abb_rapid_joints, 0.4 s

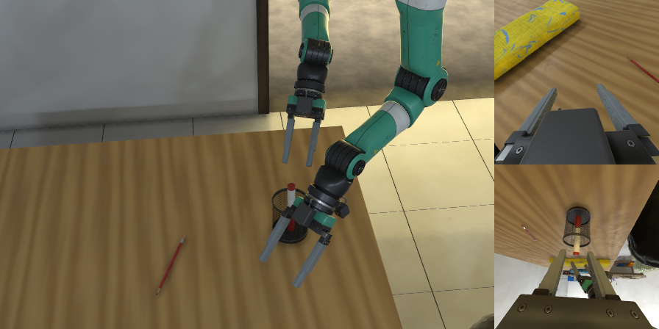R joints -68 -24 111 -13 -41 19, 155 76 160, 42 60 -68, -82 57 0, 42. L joints 24 -21 102 1 -36 -1, 293 330 124, 64 28 -71, 40 -92 0, 80. Torso joints 427. Base. Camera 640 1197 1176, -24 -73 -64, -94 33 -3
T_ROB_R: MoveAbsJ [-67.5,-23.9,110.9,-13.5,-41.5,18.9], vmax, fine, tool0;
T_ROB_R: g_MoveTo 41.6;
T_ROB_L: MoveAbsJ [24.4,-20.9,101.8,0.9,-36.2,-1.2], vmax, fine, tool0;
T_ROB_L: g_MoveTo 80.0;
Set_torso [426.8];
Set_base [0.0,0.0,0.0];

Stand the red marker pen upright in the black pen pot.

T_ROB_R: MoveAbsJ [-71.2,-31.3,123.5,-15.8,-47.5,22.2], vmax, fine, tool0;
T_ROB_L: MoveAbsJ [24.3,-20.9,101.8,0.6,-36.2,-1.0], vmax, fine, tool0;
Set_base [-0.1,0.0,0.0];
